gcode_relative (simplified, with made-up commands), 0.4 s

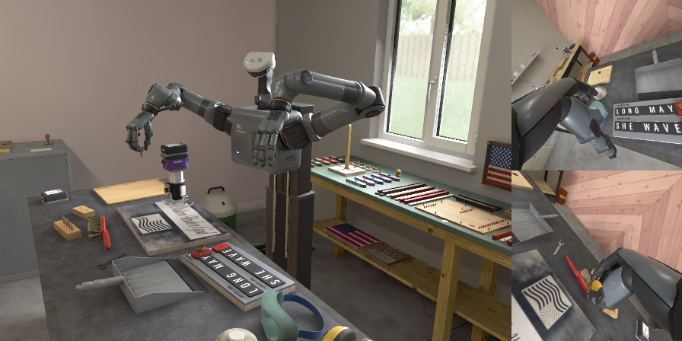R 513 -194 314, 1 0 -100, 99 13 1, 19, tips 17 28 123, 25 63 124, 6 64 124, -14 43 56. L 427 412 375, 0 1 -100, -90 -43 -1, 96, tips 17 13 122, 29 -106 123, 6 -107 125, -18 -107 121. Base. Camera 1280 1308 674, -65 -72 -27, -74 67 1

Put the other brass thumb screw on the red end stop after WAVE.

T1 G91 G1 X-55.5 Y101.3 Z52.6 A0.0 B0.0 C0.0 S3.9
